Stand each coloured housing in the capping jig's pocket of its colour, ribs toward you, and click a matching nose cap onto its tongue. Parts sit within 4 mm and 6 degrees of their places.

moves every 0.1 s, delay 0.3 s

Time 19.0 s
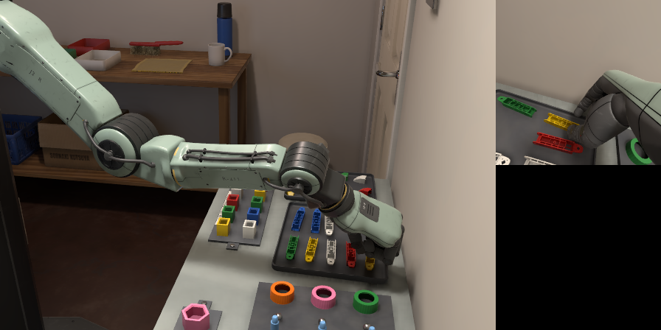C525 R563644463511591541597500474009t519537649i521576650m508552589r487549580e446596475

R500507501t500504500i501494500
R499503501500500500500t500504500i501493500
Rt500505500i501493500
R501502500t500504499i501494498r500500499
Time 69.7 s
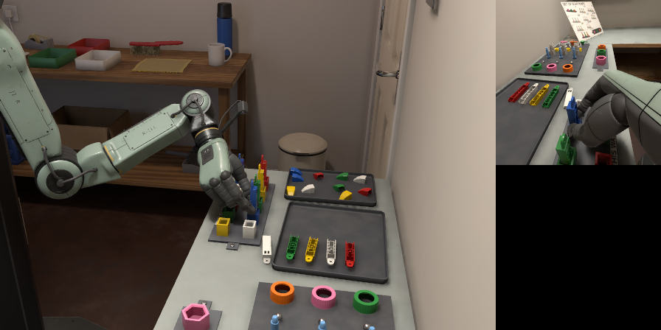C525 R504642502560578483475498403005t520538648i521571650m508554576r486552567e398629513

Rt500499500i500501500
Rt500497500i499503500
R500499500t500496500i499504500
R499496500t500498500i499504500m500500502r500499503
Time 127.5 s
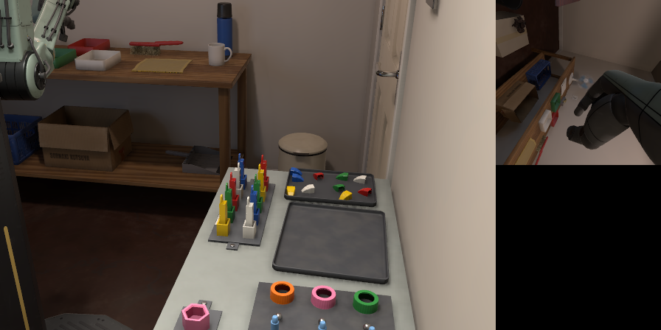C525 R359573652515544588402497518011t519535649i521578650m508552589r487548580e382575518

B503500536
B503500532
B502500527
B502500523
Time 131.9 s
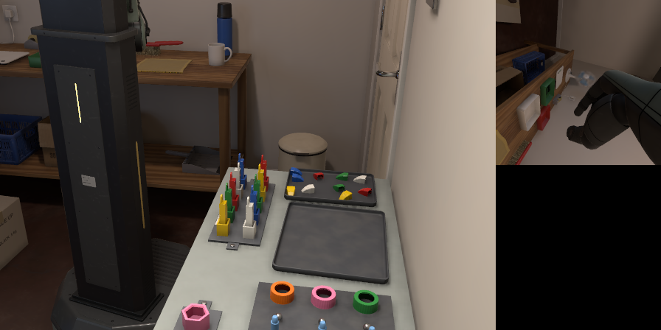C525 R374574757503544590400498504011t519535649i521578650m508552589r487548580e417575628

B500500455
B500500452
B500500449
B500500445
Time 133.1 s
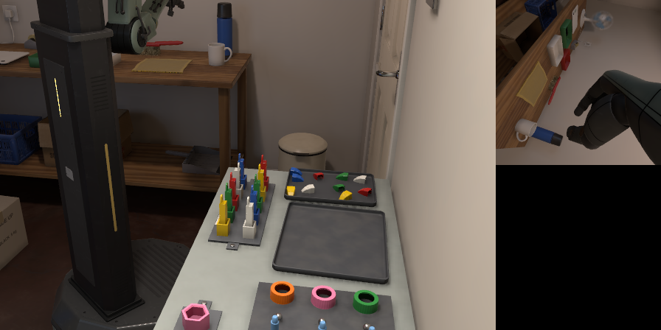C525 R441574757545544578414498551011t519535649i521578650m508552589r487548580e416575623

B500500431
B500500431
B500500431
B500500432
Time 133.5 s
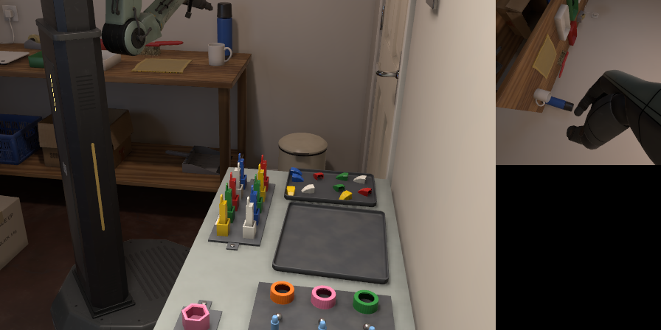C525 R468574746561544566427498568011t519535649i521578650m508552589r487548580e416575621

B500500432
B500500433
B500500435
B500500437
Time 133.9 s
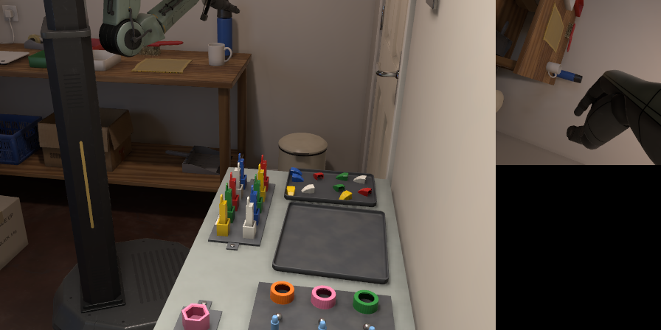C525 R492573730573544552443498582011t519535649i521578650m508552589r487548580e414575619

B500500439
B500500441
B500500444
B500500446
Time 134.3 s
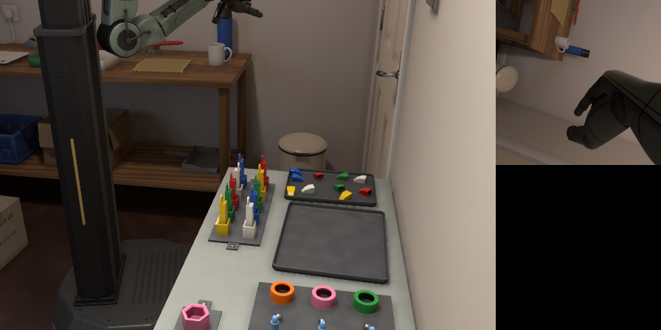C525 R512573711582544536461498592011t519535649i521578650m508552589r487548580e413575617

B500500449
B500500453
B500500457
B500500460
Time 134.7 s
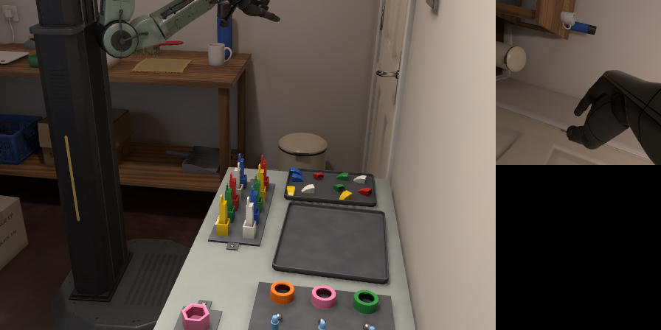C525 R525573692587544522477498597011t519535649i521578650m508552589r487548580e411575616

B500500464
B500500468
R500500501 B500500473
B500500477
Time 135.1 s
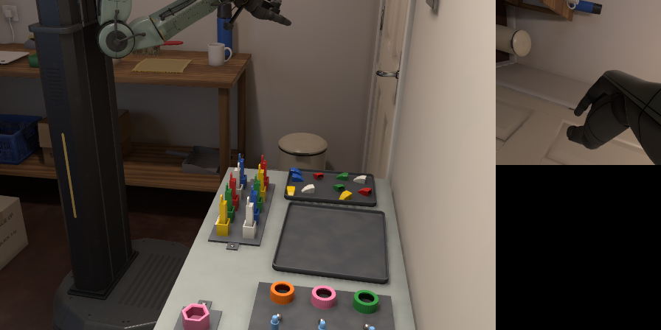C525 R532573677589544510490498599011t519535649i521578650m508552589r487548580e410575616

B500500481
B500500486
R499500501 B499500491
B499500495
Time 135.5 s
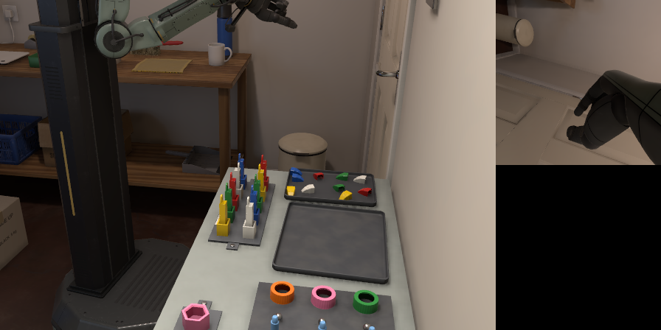C525 R535574667590544504497498600011t519535649i521578650m508552589r487548580e409575615

hold
R500499500
hold
hold
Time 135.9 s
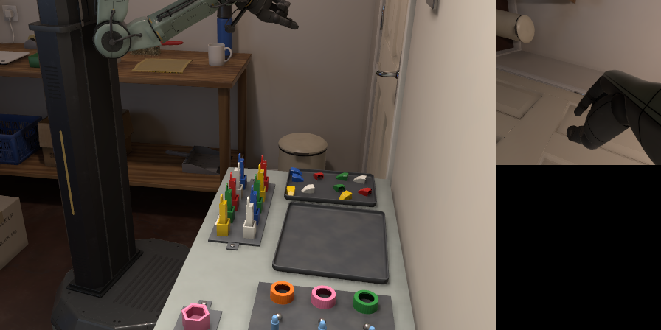C525 R536573665590544502499498600011t519535649i521578650m508552589r487548580e409575615

hold
hold
R497496493500501501500
R495492483500501503500
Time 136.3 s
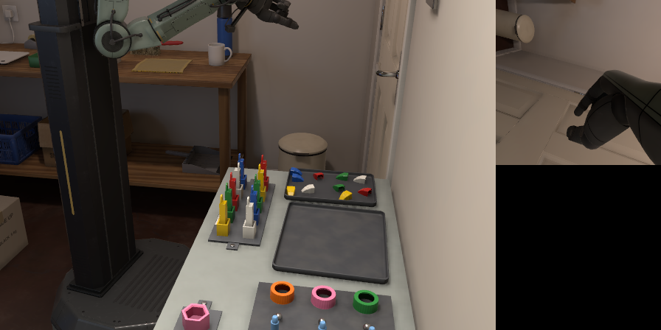C525 R536573665590544502499498600011t519535649i521578650m508552589r487548580e409575615

R491488470500502506500
R488485460500503508500
R487492456500503508500
R487501456500503507500
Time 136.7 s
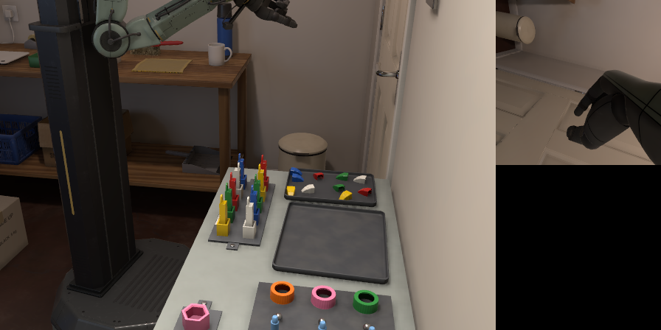C525 R533570658588548501501498600011t519535649i521578650m508552589r487548580e408575617

R487507457499503506500
R487511458499502505500
R487514458500502504500
R487518457500502504500
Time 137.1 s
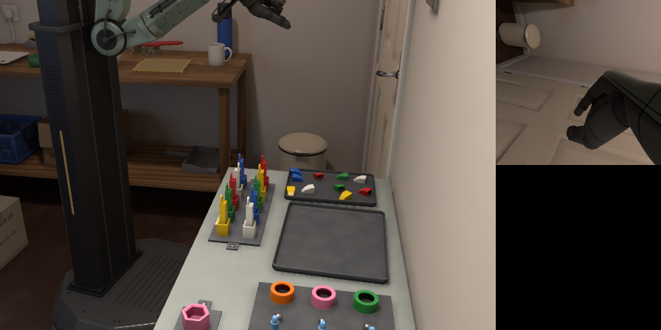C525 R527570638582557498504498600011t519535649i521578650m508552589r487548580e408575622

R487521457499502504500
R487523456499502504500
R487524454499502505500
R486525452499502505500
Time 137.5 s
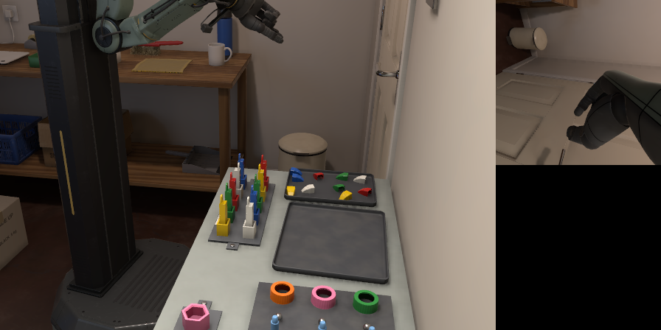C525 R521577619579561496506498600011t519535649i521578650m508552589r487548580e409575628

R485526450499502504500
R484527449500502505500
R484527448499503505500
R484527448499503505500
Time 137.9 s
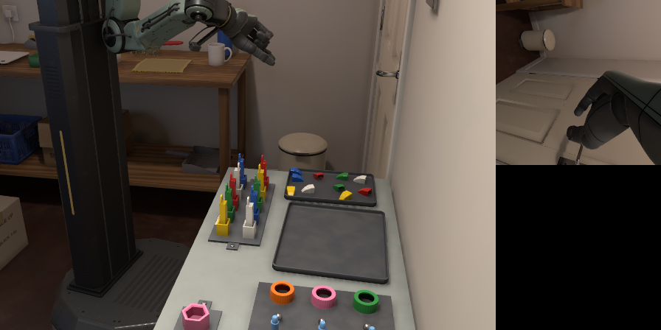C525 R515589598576565495508498600011t519535649i521578650m508552589r487548580e416576629

R484527448499502505500
R484527448499502505500
R484528447500502505500
R484528448500502505500
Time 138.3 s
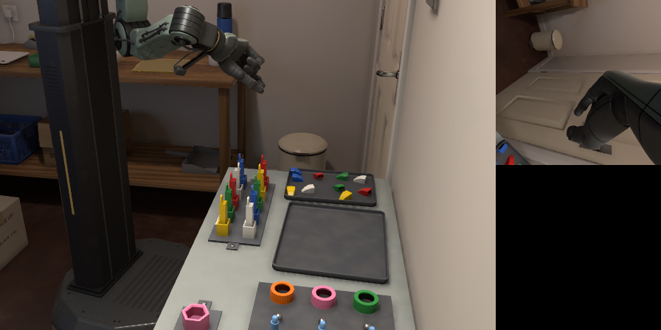C525 R508601575572569493511499599011t519535649i521578650m508552589r487548580e424577620

R484527448499502505500
R484526449499502505500
R485524453499501505500
R487521461499501504500
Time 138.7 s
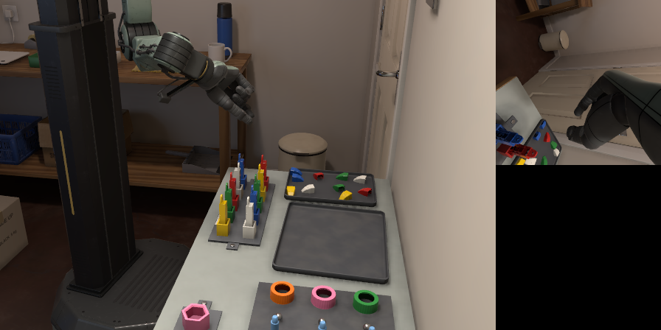C525 R501613552567574492513499599011t519535649i521578650m508552589r487548580e430576605

R491517474
R495512486
R498506495
hold
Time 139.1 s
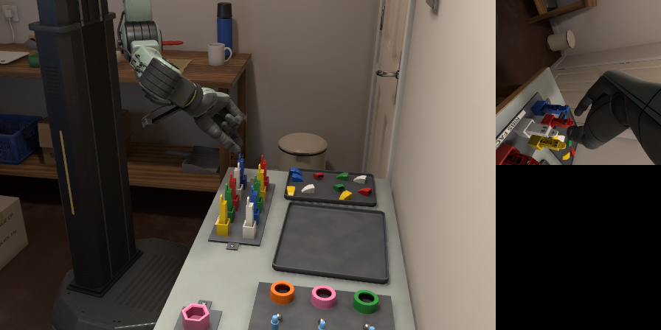C525 R495623535564576491514499599011t519535649i521578650m508552589r487548580e433572592

R501500500
hold
R501502499
R502507496
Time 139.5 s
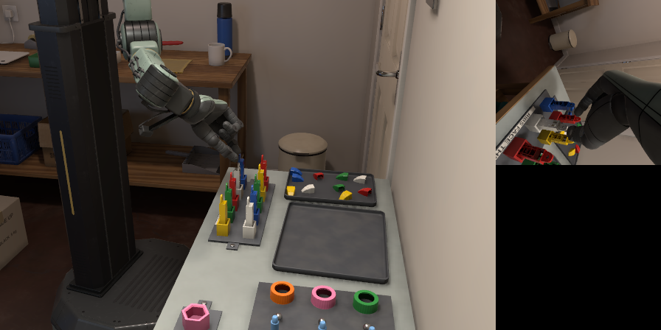C525 R495624534564577490515500599011t519535649i521578650m508552589r487548580e433572590

R503512493
R502515494500501500500
R501516497
R500515499
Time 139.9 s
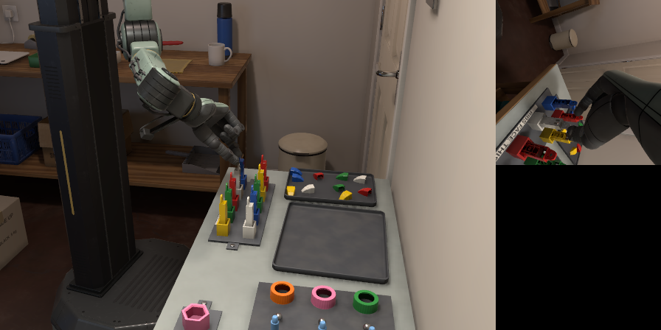C525 R495627532564577490515500599011t519535649i521578650m508552589r487548580e434571588

R500511500t500502500i500498500
R500506500t500505500i500496500
Ri500496500
R500501500t500504500i500495500
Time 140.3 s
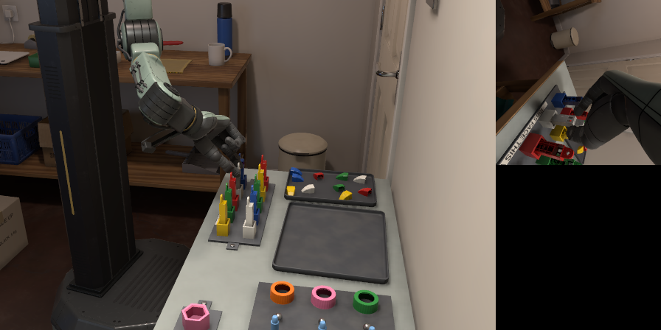C525 R496634531564577490516500599010t519535649i521577650m508552589r487548580e434571587

Rt500504500i501495500
Rt500501500i500498500
Rt501508497i501493497m500500498r500500498
R500498500t502514495i502487495m500500496r500500496
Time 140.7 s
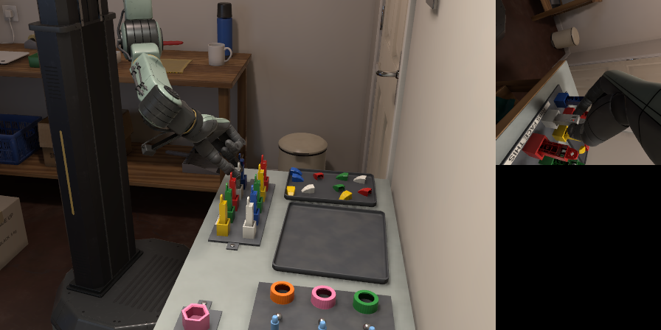C525 R496634531563577490516500599004t519539649i521573651m508552589r487548580e435571587

R500493500t502517494i503484494
R500489500m500500496r500500496
R500487500m500500496r500500497
R500486500m500500496r500500497
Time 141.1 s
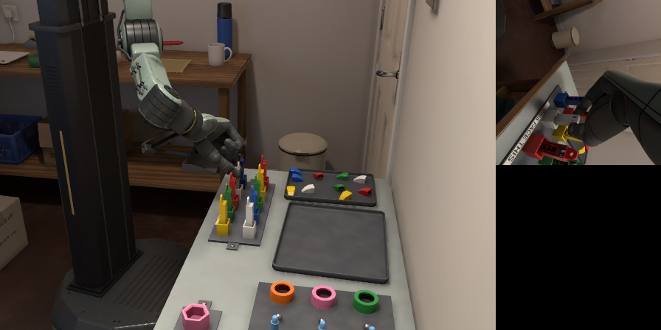C525 R496633531563577490516500599002t520541648i521572650m508552586r487548576e434571587

R500487500m500500496r500501497
R500490500
R500495500m500500496r500501497
hold
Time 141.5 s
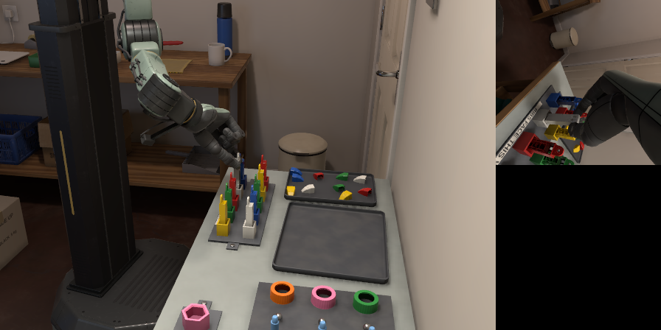C525 R496627531563577490516500599002t519541648i522572650m508552581r487549572e434571588

Rm500501497r500501497
hold
R500497500
R501490501500502500500m500501499r500501499
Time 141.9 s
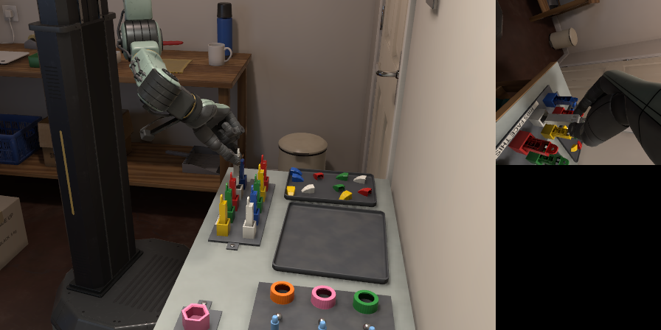C525 R496626531563577490516500599002t519541648i522572650m508553577r487550569e434571588

R501484501500508500500
R501481503500519500500
R501482504500528500500
R501484505501533499500
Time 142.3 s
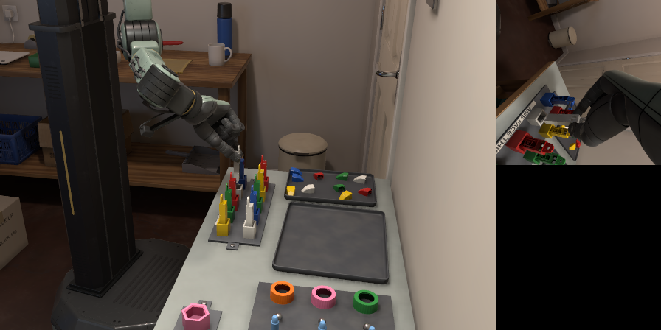C525 R496622531563577486521500598003t519541648i522572650m508554576r487551567e433572590

R502487505501536499500
R503491504500537499500
R504494503499536498500
R504497503499534498500
